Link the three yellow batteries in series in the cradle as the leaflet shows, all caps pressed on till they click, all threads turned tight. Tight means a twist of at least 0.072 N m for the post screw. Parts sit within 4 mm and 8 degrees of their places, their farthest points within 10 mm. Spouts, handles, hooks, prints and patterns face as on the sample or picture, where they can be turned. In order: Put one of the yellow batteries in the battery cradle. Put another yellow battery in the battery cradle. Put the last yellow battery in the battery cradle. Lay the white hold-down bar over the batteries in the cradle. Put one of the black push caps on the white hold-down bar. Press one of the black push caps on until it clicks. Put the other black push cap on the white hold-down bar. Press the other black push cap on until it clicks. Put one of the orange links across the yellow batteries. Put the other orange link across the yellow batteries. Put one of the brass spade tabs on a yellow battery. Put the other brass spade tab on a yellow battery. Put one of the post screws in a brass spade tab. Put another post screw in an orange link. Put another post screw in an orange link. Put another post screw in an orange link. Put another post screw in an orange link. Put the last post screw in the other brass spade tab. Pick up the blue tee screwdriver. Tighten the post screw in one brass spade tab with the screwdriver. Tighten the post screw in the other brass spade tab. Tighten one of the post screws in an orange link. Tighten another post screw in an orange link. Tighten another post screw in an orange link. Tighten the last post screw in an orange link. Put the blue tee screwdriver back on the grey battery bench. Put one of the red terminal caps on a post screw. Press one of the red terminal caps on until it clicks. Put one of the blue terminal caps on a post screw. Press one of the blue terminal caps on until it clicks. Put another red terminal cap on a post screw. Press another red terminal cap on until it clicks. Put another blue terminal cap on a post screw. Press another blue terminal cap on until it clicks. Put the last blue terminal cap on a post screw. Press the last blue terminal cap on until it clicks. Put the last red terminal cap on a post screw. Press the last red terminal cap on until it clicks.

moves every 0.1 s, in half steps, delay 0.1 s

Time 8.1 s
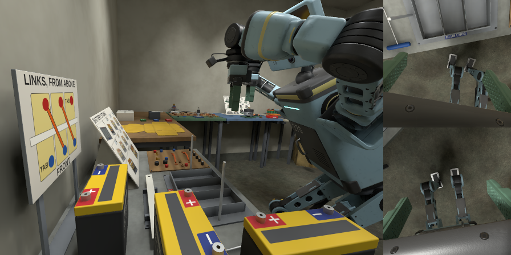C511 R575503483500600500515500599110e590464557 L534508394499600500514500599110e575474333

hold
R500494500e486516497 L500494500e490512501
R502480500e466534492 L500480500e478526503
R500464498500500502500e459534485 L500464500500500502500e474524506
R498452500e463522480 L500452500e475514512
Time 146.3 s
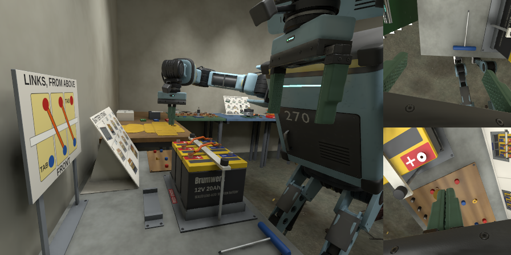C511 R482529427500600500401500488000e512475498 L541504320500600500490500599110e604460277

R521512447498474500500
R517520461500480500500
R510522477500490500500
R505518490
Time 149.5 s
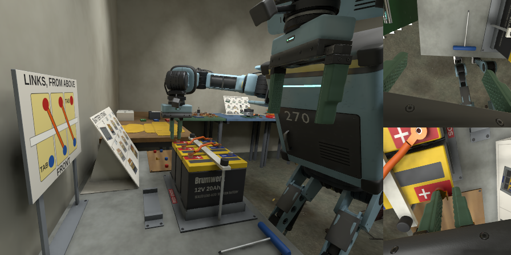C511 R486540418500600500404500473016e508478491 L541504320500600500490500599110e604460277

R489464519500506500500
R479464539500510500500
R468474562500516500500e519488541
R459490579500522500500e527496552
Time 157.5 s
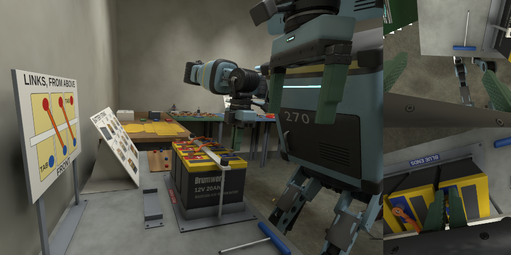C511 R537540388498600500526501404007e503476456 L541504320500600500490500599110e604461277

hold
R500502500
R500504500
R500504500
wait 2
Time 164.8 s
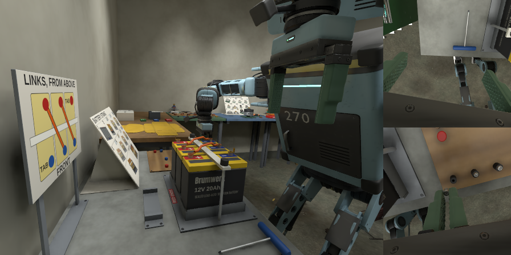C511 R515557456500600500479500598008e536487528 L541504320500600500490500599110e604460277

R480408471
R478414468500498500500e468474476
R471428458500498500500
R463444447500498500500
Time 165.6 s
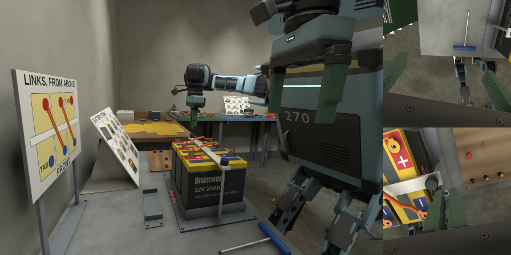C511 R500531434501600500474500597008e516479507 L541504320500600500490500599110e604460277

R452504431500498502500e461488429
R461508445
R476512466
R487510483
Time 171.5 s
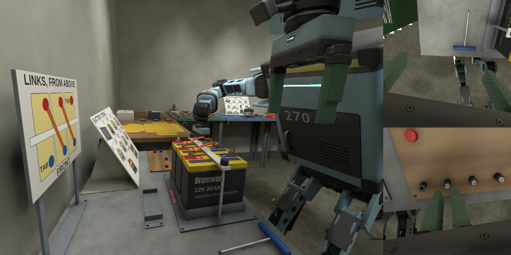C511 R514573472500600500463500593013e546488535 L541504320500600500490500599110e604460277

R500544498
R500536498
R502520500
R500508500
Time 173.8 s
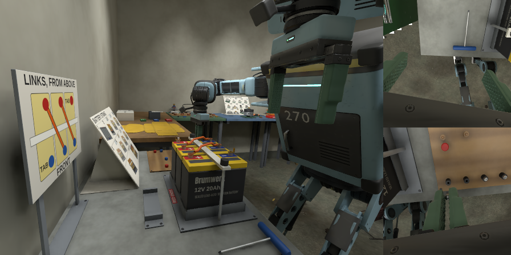C511 R509546456500600500462500593008e534484527 L541504320500600500490500599110e604459277

R482430435
R479448424
R476470412
R474488402500498500500e432480411
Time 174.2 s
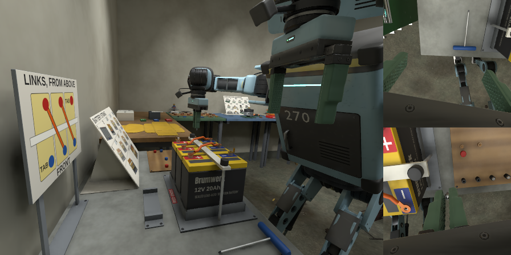C511 R505532441500600500461500592008e521481513 L541504320500600500490500599110e604459277

R473496396
R471498394
R473500396
R473500398498498500500
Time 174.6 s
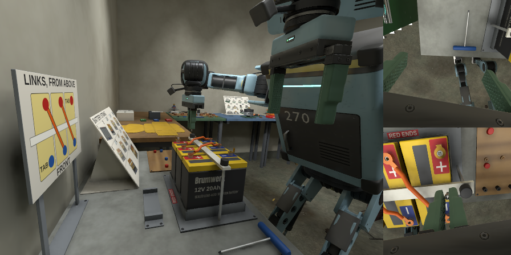C511 R499531418500600501461500592008e508478491 L541504320500600500490500599110e604460277

R476504410
R481508427
R487510453e491496455
R492510475
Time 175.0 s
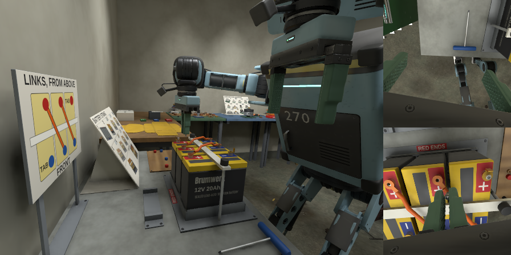C511 R495532400501600500460500592008e504478475 L541504320500600500490500599110e604460277

R497506492
hold
hold
hold
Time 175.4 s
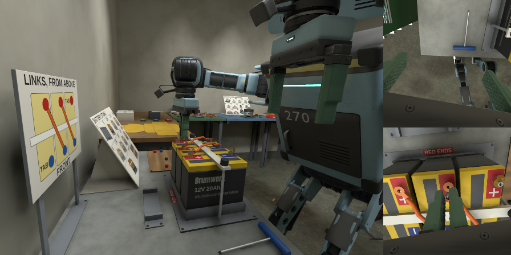C511 R494533398500600500460500592008e504478474 L541504320500600500490500599110e604460277

R500504500
R500510500
R500518500
R500520500
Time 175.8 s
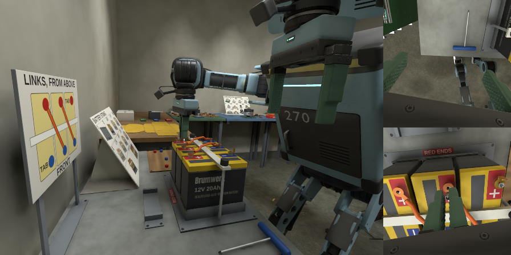C511 R494535398500600500460500592008e504479474 L541504320500600500490500599110e604460277

R502518502
R502512502
R500506500
hold
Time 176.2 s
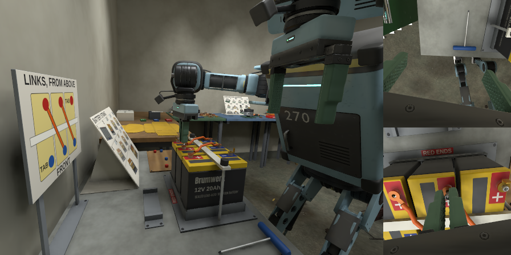C511 R494538398500600500460500592008e504481474 L541504320500600500490500599110e604460277

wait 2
R500502502
R500506502
R500510500
R500514500
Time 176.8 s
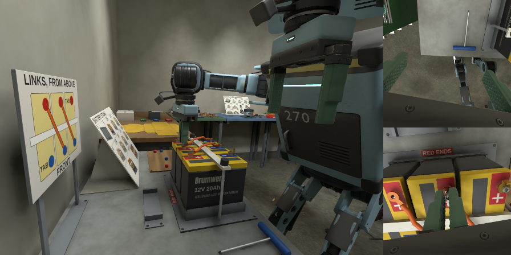C511 R494539398500600500460500592008e504481474 L541504320500600500490500599110e604460277

hold
hold
R500502500502500500510
R500502500502500500505
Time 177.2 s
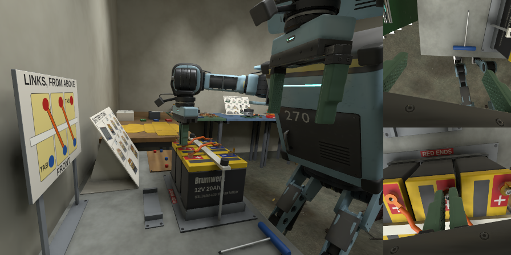C511 R494540398500600500460500592009e504482474 L541504320500600500490500599110e604460277

hold
hold
hold
hold
hold
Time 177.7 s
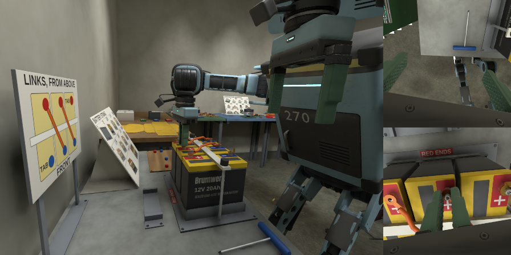C511 R494540398500600500460500592013e504482474 L541504320500600500490500599110e604460277

R500488500
R500474506
R505464522
R509462545
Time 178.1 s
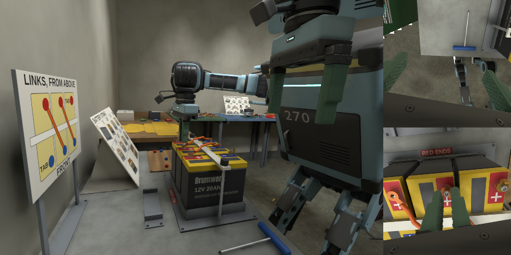C511 R494536400500600500460500592013e504480476 L541504320500600500490500599110e604460277

R513472571
R516486591e528490590
R519494601
R521498604500502500500
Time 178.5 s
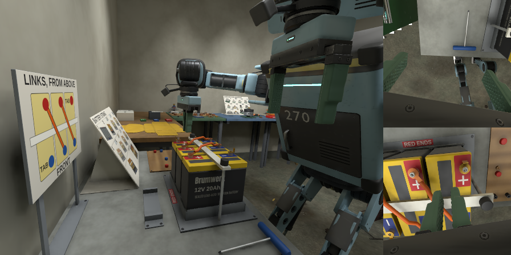C511 R498531419500600500460500592013e510478495 L541504320500600500490500599110e604459277

R521502608
R521502606
R521512602
R520526596502502498500
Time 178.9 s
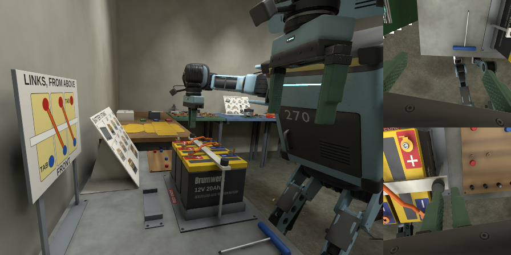C511 R502533442500600499461500592013e523481516 L541504320500600500490500599110e604459277

R518546587
R517564581
R515572577500502500500
R515576575
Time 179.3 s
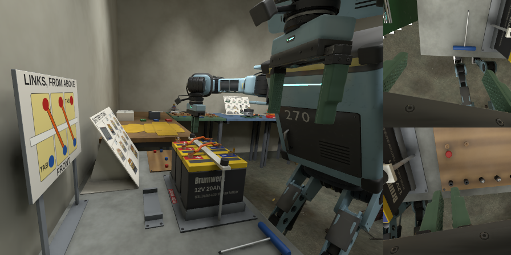C511 R506546460501600500462500592013e538485530 L541504320500600500490500599110e604459277

R515578573
R515578573e560508530
R514572569e553506523
R512562561e543502517
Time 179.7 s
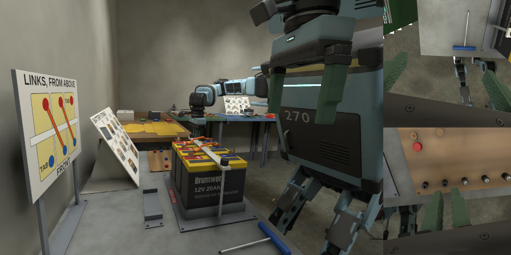C511 R509563476501600500462500593013e551486537 L541505320500600500490500599110e604460277

R509546545500502500500e529500512
R506530528
R503514512
hold
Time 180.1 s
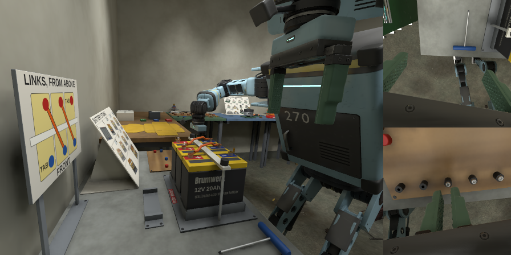C511 R511570483501600500463500593013e555486539 L541504320500600500490500599110e604460277

R500500500
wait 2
R500512500
R498526498
R498538498
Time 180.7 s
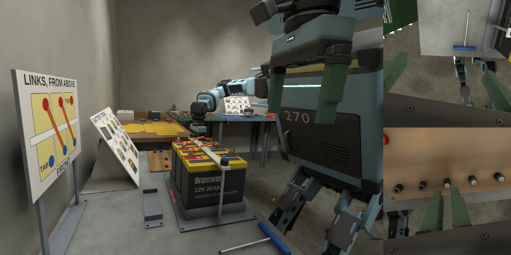C511 R511573483501600500463500593013e554487538 L541504320500600500490500599110e604460277

R500544500
R500534500
R500522500
hold
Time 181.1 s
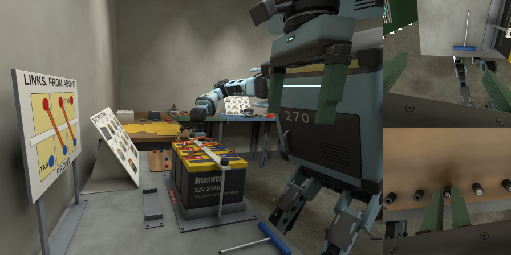C511 R510580483501600500463500593013e550488537 L541504320500600500490500599110e604460277

R500502500
hold
hold
R500500500500500500487
hold
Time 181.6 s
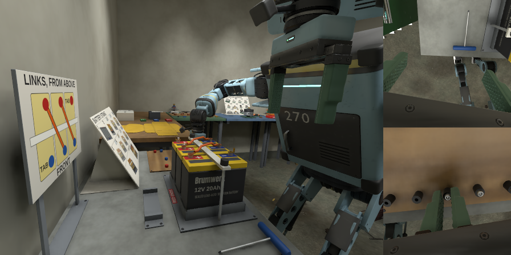C511 R510580483500600500463500593008e550488537 L541504320500600500490500599110e604460277

hold
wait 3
R500486498
R502470494
R503450480
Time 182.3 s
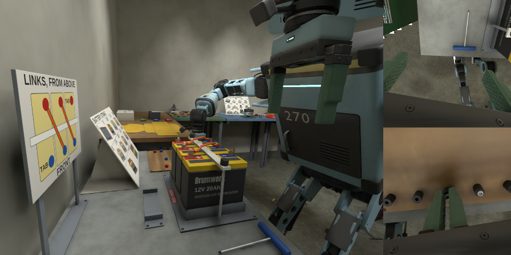C511 R510578482500600500463500593007e551487537 L541504320500600500490500599110e604460277

R506432466
R509422452500498500500
R510416441
R510416435
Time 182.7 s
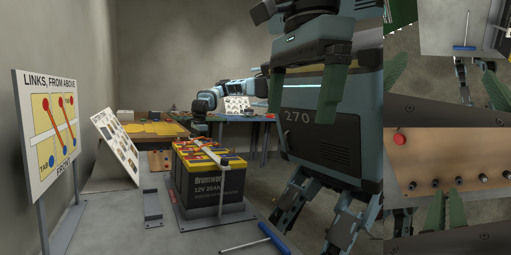C511 R512563474500600500462500593007e550486537 L541504320500600500490500599110e604460277

R510416435500498500500
R510416435
R512418433
R513426429500498498500e433482456
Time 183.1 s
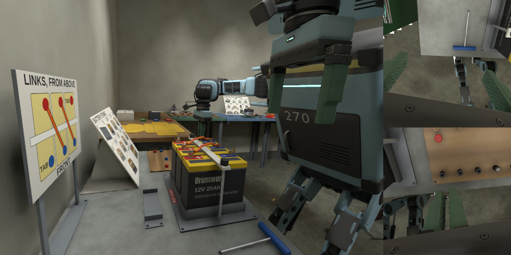C511 R515544459500600500461500592007e539485531 L541504320500600500490500599110e604460277

R513438425e427474445
R514456415e422474431
R516476409500498500500e421478419
R516490413
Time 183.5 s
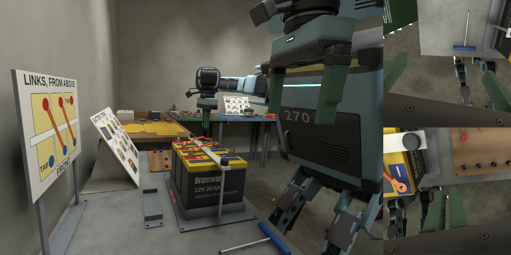C511 R518532442500600501460499592007e523480516 L541504320500600500490500599110e604460277

R515504425
R509510451
R504510474
hold
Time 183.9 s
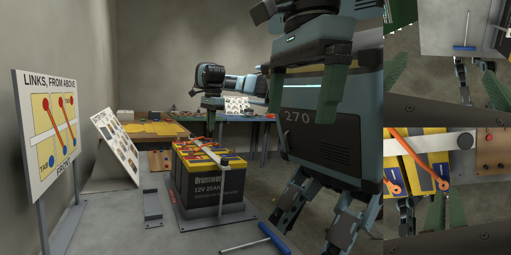C511 R521533428500600501460499592007e515479504 L541504320500600500490500599110e604460277

R500502498
hold
hold
R500506500
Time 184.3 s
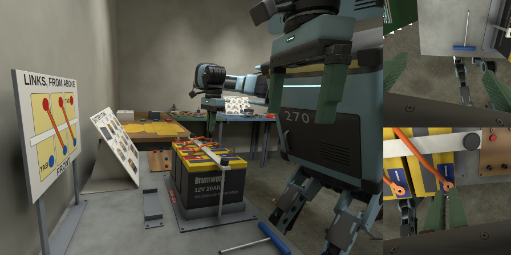C511 R521533427500600500460500592007e514479504 L541504320500600500490500599110e604460277

R500510502
R500516502
R500520502
R500520500
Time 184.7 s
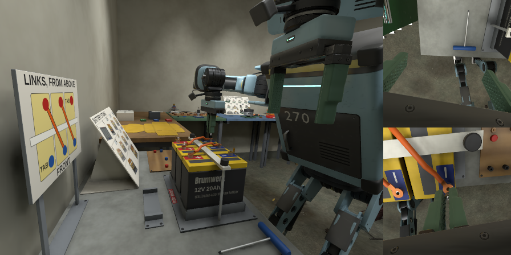C511 R521536428500600500460500592007e514481504 L541504320500600500490500599110e604460277

R500514500
R500506500
hold
hold
R500504500
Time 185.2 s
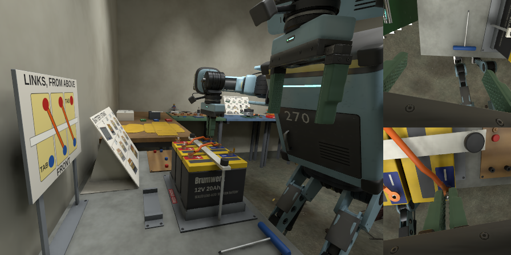C511 R521538428500600500460500592007e514481504 L541504320500600500490500599110e604460277

R500506500
R500510500
R500512500
R500510500
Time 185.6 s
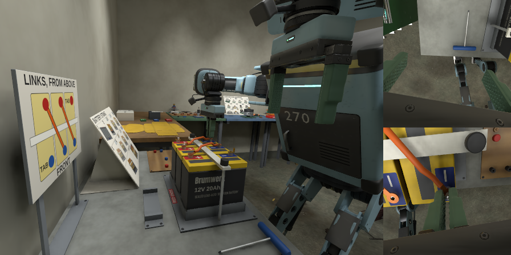C511 R520540428500600501460500592007e514482504 L541504320500600500490500599110e604460277

hold
hold
R500500500
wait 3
R500500500500500500510
R500500500500500500506
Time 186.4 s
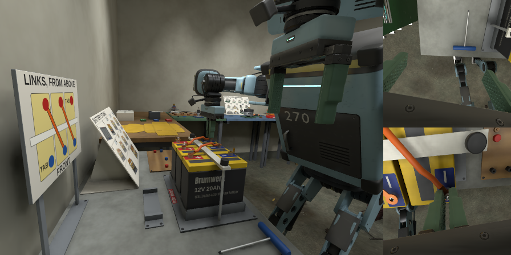C511 R520540428500600500460500592010e514483504 L541504320500600500490500599110e604460277

hold
hold
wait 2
R500490500
R500478504
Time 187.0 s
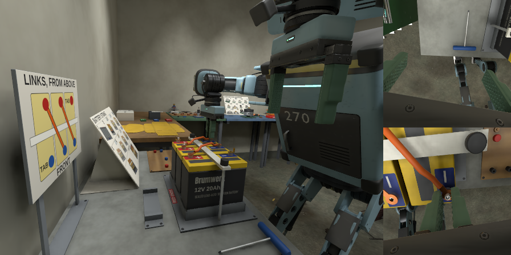C511 R521540428500600500460500592013e514482504 L541504320500600500490500599110e604460277

R497468516
R494464534
R488472557
R485484577
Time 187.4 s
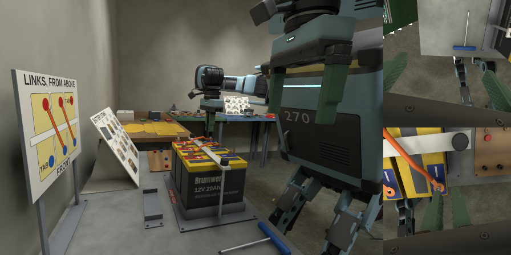C511 R519533435500600500460500592013e520481512 L541504320500600500490500599110e604460277

R482502587500502500500
R482520587
R484538585
R485552581502502500500
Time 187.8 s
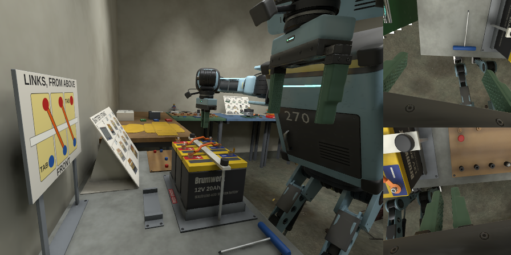C511 R515537454500600499460501592013e536484528 L541504320500600500490500599110e604460277

R485560577
R485564575
R485562575500502500500
R485564577
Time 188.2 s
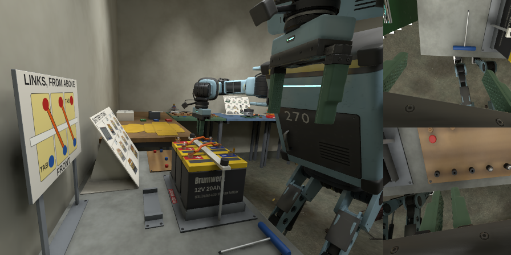C511 R512550471500600500462500592013e550486537 L541504320500600500490500599110e604460277

R485564575e547504521
R485564573e539506517
R487558569e529504512
R488548559500502500500
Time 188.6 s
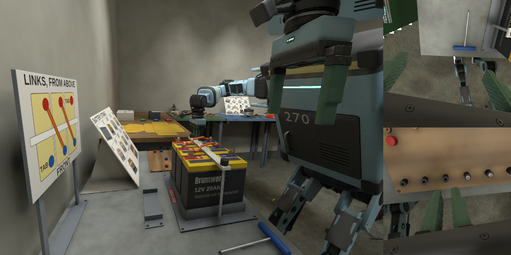C511 R509564487501600500462500593013e559486540 L541504320500600500490500599110e604460277

R491536542
R496524526
R497510512
R500502504
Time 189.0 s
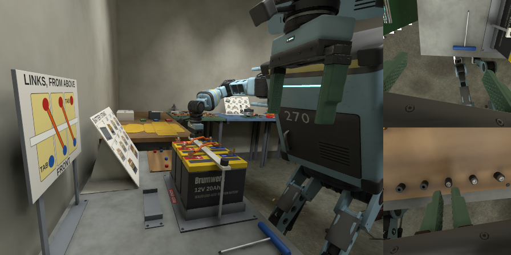C511 R507570494501600500463501593013e561486541 L541504320500600500490500599110e604460277

hold
hold
R500512498
R500526498
R500538500
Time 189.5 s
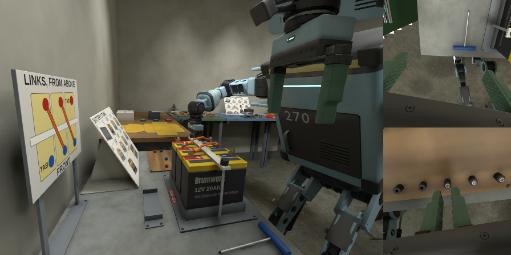C511 R507573493501600500463500593013e559486540 L541504320500600500490500599110e604460277

R500544500
R502536500
R500520500
R500508500
